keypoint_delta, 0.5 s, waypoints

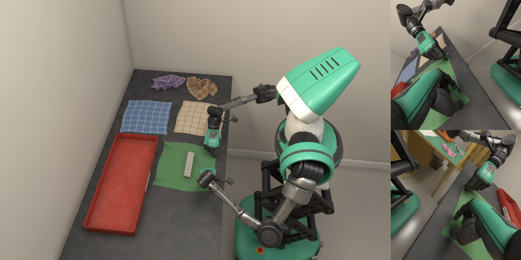R 96 1365 1097, 0 100 0, -12 0 -99, 10, tips 16 31 122, 16 68 124, 6 44 68, -9 40 61, -21 40 55. L 71 1365 904, 0 100 0, -13 0 -99, 16, tips 15 -25 123, 16 -69 124, 7 -44 69, -10 -40 62, -21 -40 56. Base. Camera 2229, 0 74 68, 100 0 0

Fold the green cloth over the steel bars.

R500502502504501527496500473t500481502i500518501m500500506r499500505l500499505 L499503500499500478503500519t499514501i499486501m500500504r500500504l500500502 B500500500
